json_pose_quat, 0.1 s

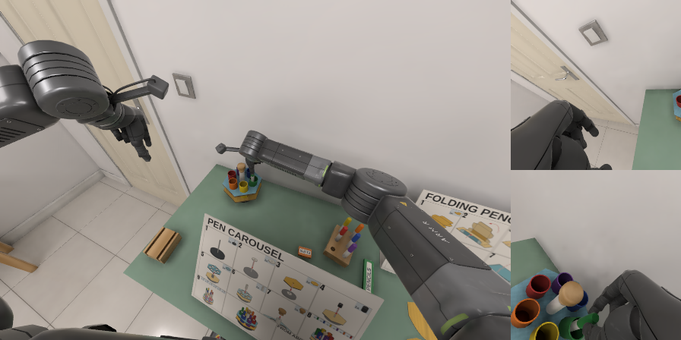R 577 64 167, -1 -1 -100, 100 3 -1, 3, tips 16 33 124, 16 58 126, 7 45 63, -10 43 56, -22 41 51. L 398 303 400, 0 0 -100, -90 -43 0, 26, tips 15 -19 124, 15 -75 126, 7 -43 74, -10 -40 66, -22 -39 59. Base. Head 5 46. Camera 73 10 690, 69 6 -72, 9 -100 0
{"right": {"position": [0.577, 0.064, 0.167], "rotation": [0.000, -0.697, -0.717, 0.009], "gripper": 0.003, "thumb": [0.016, 0.033, 0.124], "index": [0.016, 0.058, 0.126], "middle": [0.007, 0.045, 0.063], "ring": [-0.010, 0.043, 0.056], "little": [-0.022, 0.041, 0.051]}, "left": {"position": [0.398, 0.303, 0.400], "rotation": [0.000, -0.844, 0.536, -0.001], "gripper": 0.026, "thumb": [0.015, -0.019, 0.124], "index": [0.015, -0.075, 0.126], "middle": [0.007, -0.043, 0.074], "ring": [-0.010, -0.040, 0.066], "little": [-0.022, -0.039, 0.059]}, "base": [0.000, 0.000, 0.000], "head": [0.088, 0.803]}

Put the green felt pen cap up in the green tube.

{"right": {"position": [0.577, 0.064, 0.154], "rotation": [0.000, -0.697, -0.717, 0.008], "gripper": 0.000, "thumb": [0.018, 0.045, 0.120], "index": [0.018, 0.046, 0.121], "middle": [0.007, 0.045, 0.062], "ring": [-0.010, 0.043, 0.055], "little": [-0.021, 0.041, 0.051]}, "left": {"rotation": [0.001, -0.844, 0.536, -0.001], "index": [0.015, -0.076, 0.126], "little": [-0.021, -0.039, 0.059]}, "head": [0.088, 0.802]}
